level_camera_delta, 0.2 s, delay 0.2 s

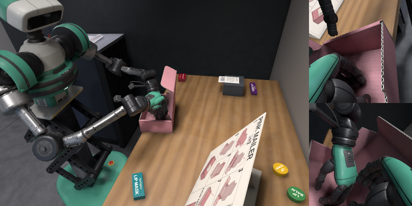R -37 528 725, 23 91 35, 50 -42 76, 37, tips 15 21 124, 21 73 125, 4 73 125, -12 72 122, -27 74 109. L -50 631 787, -1 100 4, -35 -5 93, 21, tips 15 -29 124, 21 -63 125, 4 -66 125, -12 -66 122, -27 -67 109. Base. Camera 649, -5 57 82, 100 9 0

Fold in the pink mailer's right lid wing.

R524503510500500500501t500500500i500500500m499500500r500502500l500501500 L500524503504499503521t500499501i501470502m499490505r500499500l500500500 B500500500
